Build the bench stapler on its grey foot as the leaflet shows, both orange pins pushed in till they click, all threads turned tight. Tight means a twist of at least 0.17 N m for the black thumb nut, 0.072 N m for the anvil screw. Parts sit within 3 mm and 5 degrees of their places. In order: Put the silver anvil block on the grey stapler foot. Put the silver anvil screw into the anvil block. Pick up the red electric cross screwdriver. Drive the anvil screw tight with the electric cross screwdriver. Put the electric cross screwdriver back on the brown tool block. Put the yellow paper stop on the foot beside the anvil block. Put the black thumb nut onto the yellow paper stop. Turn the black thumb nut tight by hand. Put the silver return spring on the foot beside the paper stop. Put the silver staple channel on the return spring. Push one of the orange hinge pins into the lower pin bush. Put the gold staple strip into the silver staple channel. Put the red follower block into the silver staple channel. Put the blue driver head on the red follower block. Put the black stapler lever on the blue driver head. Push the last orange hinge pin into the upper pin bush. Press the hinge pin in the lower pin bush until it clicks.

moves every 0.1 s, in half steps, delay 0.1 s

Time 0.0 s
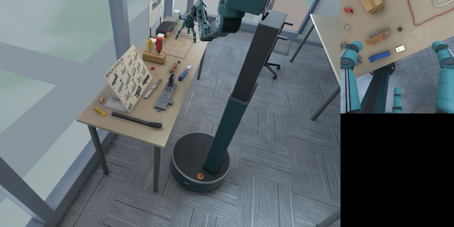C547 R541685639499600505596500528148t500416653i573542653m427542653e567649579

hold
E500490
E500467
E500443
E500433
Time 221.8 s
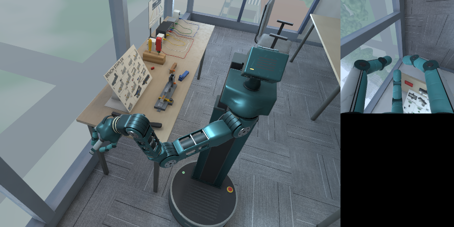C547 R436672365444582486557526422028t500478653i519511653m481511653e505689370

hold
hold
hold
hold
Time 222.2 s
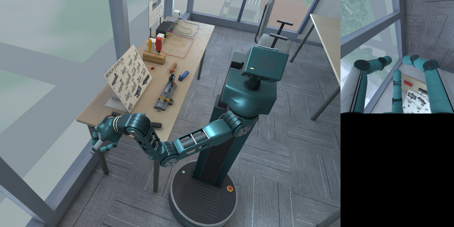C547 R436672365444582486558526423028t500478653i519511653m481511653e506688371

hold
R501500502
hold
hold
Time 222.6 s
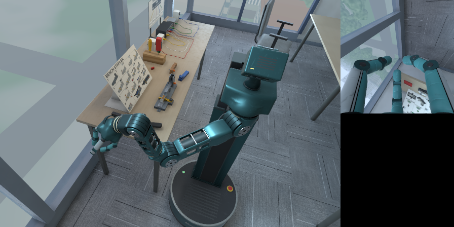C547 R436672365444582486558526423028t500478653i519511653m481511653e506688370

hold
B497500500
B490500499
B481500497
B471500495
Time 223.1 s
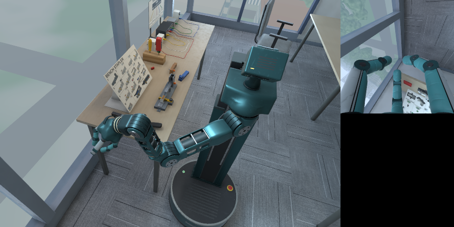C547 R437672365444582486558526423028t500478653i519511653m481511653e507689372

B462500492
B454501491
B447501491
B441501494
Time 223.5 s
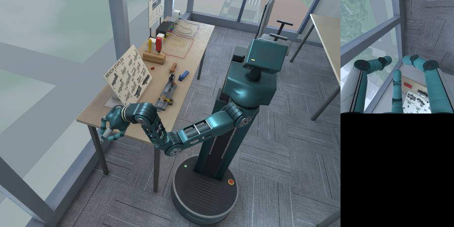C547 R442672382444582486557526422028t500478653i519511653m481511653e511689388

B437501494
B434501493
B432501494
B433501495
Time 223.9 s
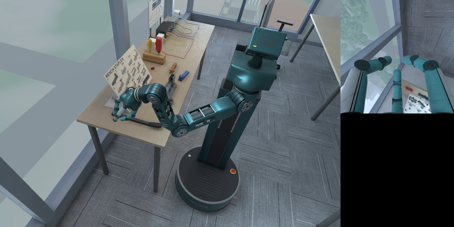C547 R450672411444582487556526421028t500478653i519511653m481511653e520689415

B434501495
B437501495
B441501496
B446501497
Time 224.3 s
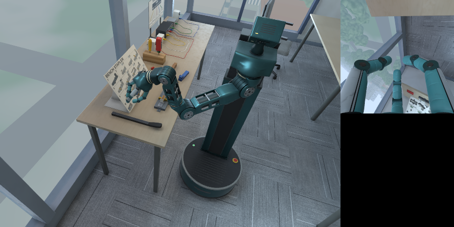C547 R460672441444582488554526420028t500478653i519511653m481511653e530689444

B452501498
B460500499
B470500500
B479500499
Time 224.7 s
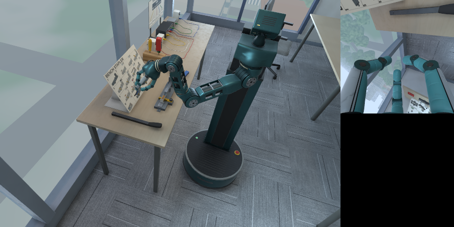C547 R468672463443582488554526420028t500478653i519511653m481511653e538689464

B488500499
B496500498
B500500493
B501500486
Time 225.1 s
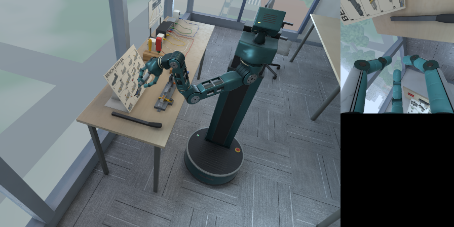C547 R470672469443582489553526420028t500478653i519511653m481511653e540689470

B500500477
R500498504 B499500469
B499500462
B499500455
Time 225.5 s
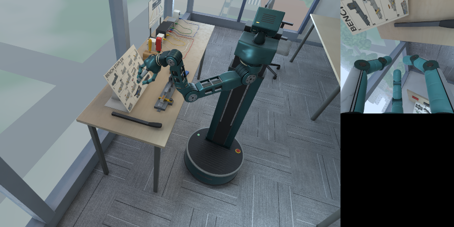C547 R467672479443582493548526416028t500478653i519511653m481511653e537688476

R500500500 B499500448
B499500442
B498500438
R501500502 B498500433
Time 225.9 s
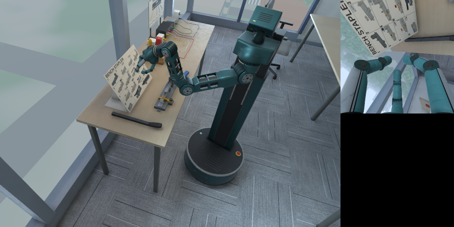C547 R464672505442582502535526410028t500478653i519511653m481511653e532688491

R501500502 B498500428
B498500424
B498500421
R501500501 B498500420
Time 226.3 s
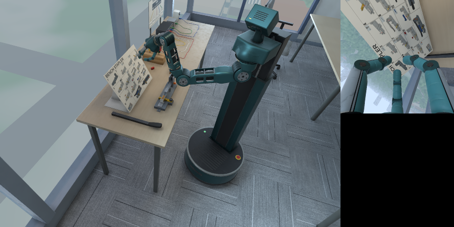C547 R466672541444582514514526404028t500478653i519511653m481511653e530688513

B498500419
B498500418
B498501417
B498501420
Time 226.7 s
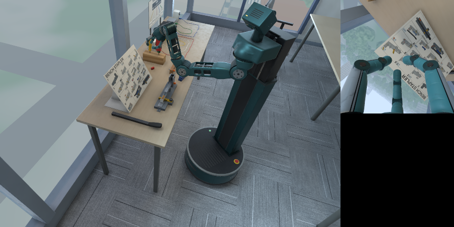C547 R478672581449582527490526404028t500478653i519511653m481511653e532689537

B498500422
B498500425
B498500428
B498500432
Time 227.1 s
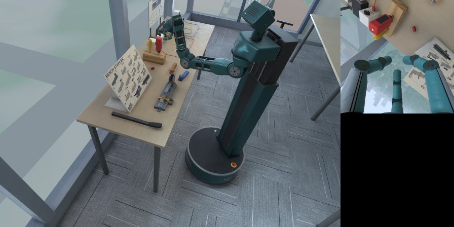C547 R498672615457582539467526409028t500478653i519511653m481511653e541689560

B499500436
B499500443
R498500498 B499500450
B499500456
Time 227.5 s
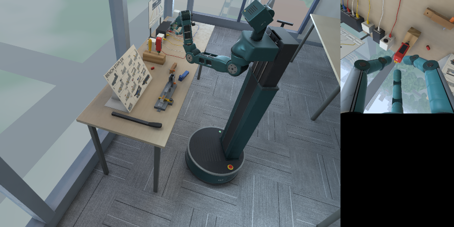C547 R520672639466582546450526417028t500478653i519511653m481511653e551689576

R498498498 B499500462
B499500470
B499500478
R498500498 B499500486
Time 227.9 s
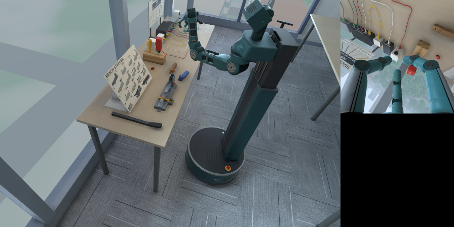C547 R536672651471582550441526424028t500478653i519511653m481511653e559688585

B500500493
hold
hold
hold
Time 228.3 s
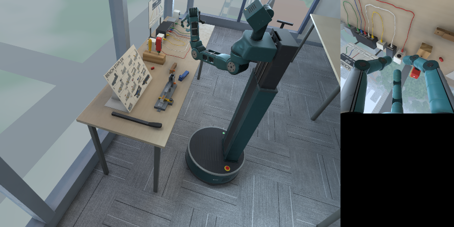C547 R539672653473582551439526425028t500478653i519511653m481511653e561688587

hold
R483510491489496493500
R464526481479490486500
R450550474474484480500
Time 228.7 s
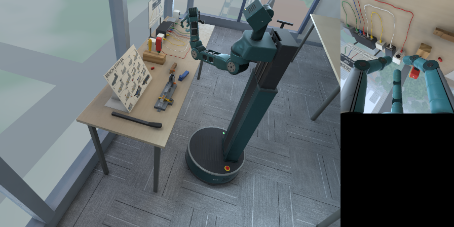C547 R538673652474584548440525424028t500478653i519511653m481511653e560687587

R441574469472480478500
R439582463480472482500
R438582459493468491500
R440584459512468503500
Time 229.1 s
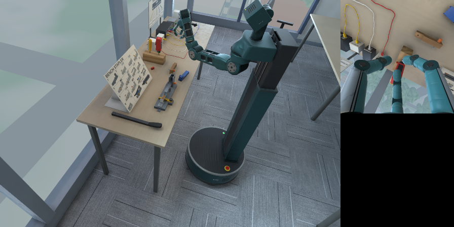C547 R526687645482594528457518412028t500478653i519511653m481511653e555688582

R444582458529472516500
R453570462534480521500
R463554469528488520500
R481530484515494513500
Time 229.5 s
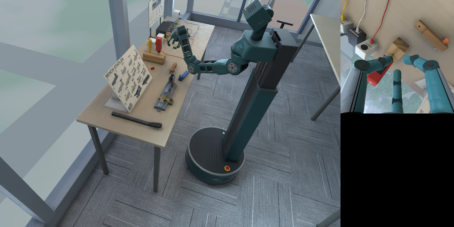C547 R513704636468587538473531409028t500478653i519511653m481511653e557712570

hold
hold
R500500500500500500500
B501500499
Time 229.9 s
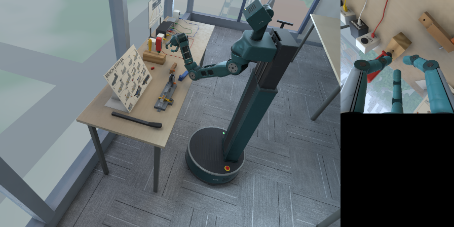C547 R511708634462582543474535410028t500478653i519511653m481511653e559718565

B509500500
B521500500
B528500500
B524500500
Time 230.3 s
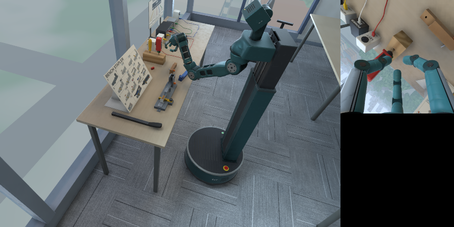C547 R507707635462582543474535410028t500478653i519511653m481511653e555718566

hold
hold
hold
hold
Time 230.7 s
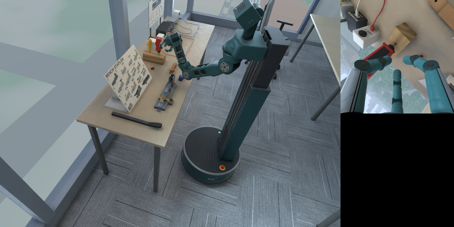C547 R500709635463582543474536410028t500478653i519511653m481511653e548718566

hold
hold
hold
hold
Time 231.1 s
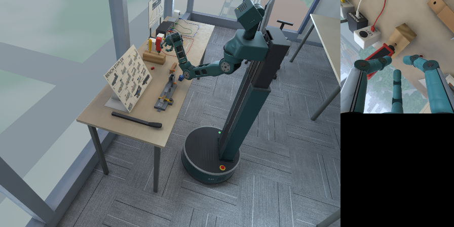C547 R500708635463582543474535410028t500478653i519511653m481511653e549718566

hold
hold
R487514483489498489500
R473528464478494478500
